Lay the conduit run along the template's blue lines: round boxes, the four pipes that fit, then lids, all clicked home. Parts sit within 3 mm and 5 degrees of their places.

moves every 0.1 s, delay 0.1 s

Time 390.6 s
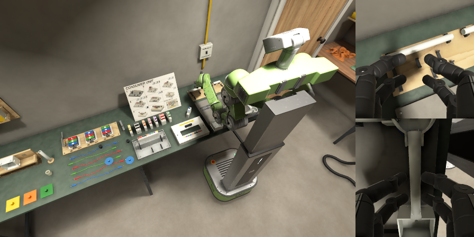C553 R598809486500600501541501409022t518481647i518518647m482518647r482481647e673759478 L544791561499580560600500501026t519521646i518479646m482479646r482521647e572761454

R497484536505484492500t500499500m500501500r500499500 L508497503502510499500
R496486546506479491500i500501500m500501500e474486505 L504499501501505499500
R496488551508476490500e474492507
R496489553509475491500e476496508
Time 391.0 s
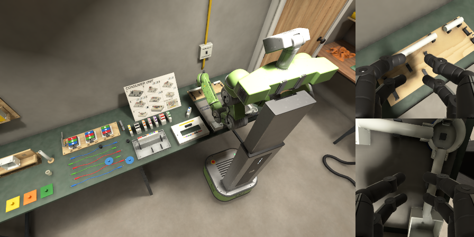C553 R597802500508599506560500420025t518479647i518520646m482520646r482479647e665753479 L549790562510579561599500483026t519521646i518479646m482479646r482521647e571761456

R496489553510475492500e480498508
R497490552511476492500e485498507
R497490552512475493500e490499506
R497491553513475495500e495501505
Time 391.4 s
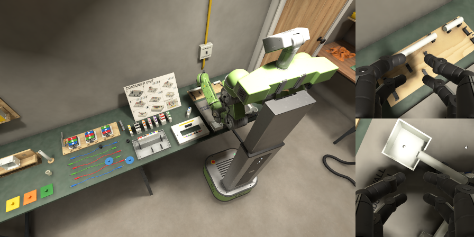C553 R595798523516596524584500447026t518479647i518521646m482521646r482479647e657752483 L549790562511579561599500483026t519521646i518479646m482479646r482521647e571761456

R497491553513475496500 L501499499
R497490553514475497500
R497490553514475499500
R498492550513476500500
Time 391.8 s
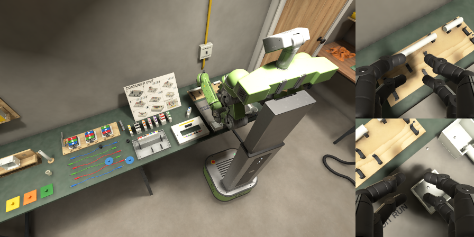C553 R593794547509589545598499481026t518479647i518521646m482521646r482479647e655752485 L549790562511579561599500483026t519521646i518479646m482479646r482521647e571761455

R498492544512479501500
R498494532510484501500
R499496520507490501500
R500498508503495501500
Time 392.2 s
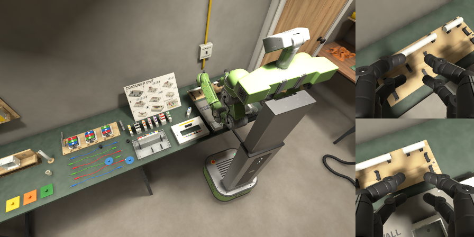C553 R591791566494581559599500510026t518479647i518521646m482521646r482479647e657756486 L549790562511579561599500483026t519521646i518479646m482479646r482521647e571761455

hold
hold
R500500499
hold
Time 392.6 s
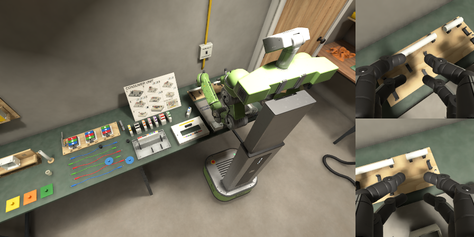C553 R591790569491579560599500515026t518479647i518521646m482521646r482479647e658756486 L549790562511579561599500483026t519521646i518479646m482479646r482521647e571761455

B499502500
B497506500
B496511500
B494516501
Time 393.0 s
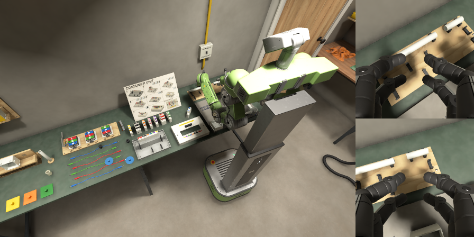C553 R590790568491579560599501515026t518479647i518521646m482521646r482479647e657756485 L548790562510579561599500483026t519521646i518479646m482479646r482521647e571761455

B492521501
B490525501
B488529501
B486533501
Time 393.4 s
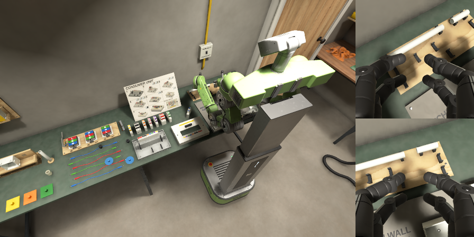C553 R582790561490579560599500515026t518479647i518521646m482521646r482479647e650756480 L540790554510579561599500484026t519521646i518479646m482479646r482521647e564761448

B485537501
B484541501
B482545502
B481548502
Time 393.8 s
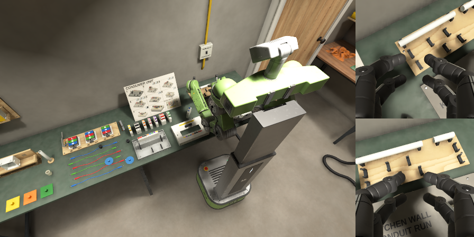C553 R569790549490579560599501515026t518479647i518521646m482521646r482479647e638756468 L527790542510579561599500484026t519521646i518479646m482479646r482521647e551761437

B480551502
B478554502
B477557502
B476560502
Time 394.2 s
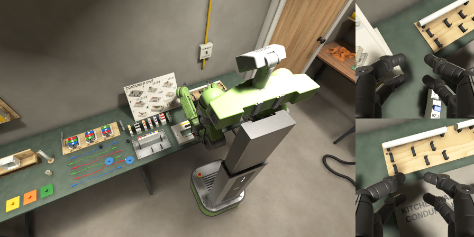C553 R550790532490579560599500516026t518479647i518521646m482521646r482479647e620756452 L508790525510579561599500485026t519521646i518479646m482479646r482521647e534761421

B475562502
B474564502
B474565502
B473567502
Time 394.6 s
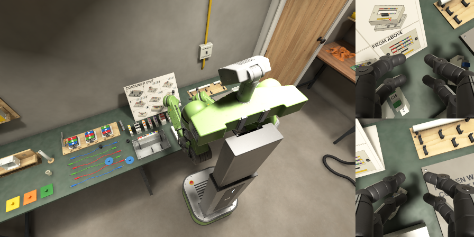C553 R528790512490579560599500517026t518479647i518521646m482521646r482479647e599756433 L486790504509579561599500485026t519521646i518479646m482479646r482521647e513761401

B473568503
B472568503
B472568502
B472569502
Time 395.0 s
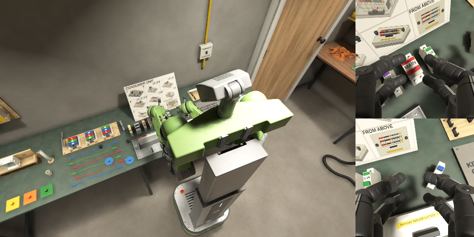C553 R504790489489579560598500517026t518479647i518521646m482521646r482479647e576756412 L462790482509579561599500486026t519521646i518479646m482479646r482521647e490761379

B473569502
B473568503
B473567502
B473566502
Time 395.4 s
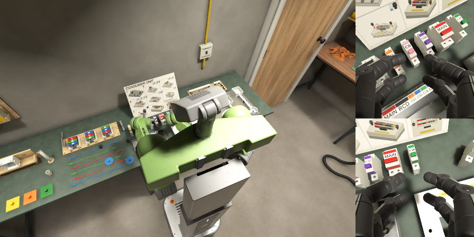C553 R480790467489579560598500518026t518479647i518521646m482521646r482479647e552756390 L438790459509579561599500487026t519521646i518479646m482479646r482521647e467761356

B474565502
B475563503
B475561502
B476558502
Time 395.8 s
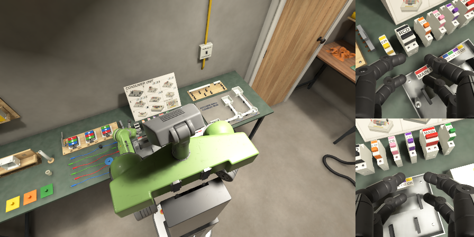C553 R457790446488579560598500519026t518479647i518521646m482521646r482479647e530756369 L416790438508579561599500487026t519521646i518479646m482479646r482521647e445761335

B478556502
B479553502
B480550502
B481547502
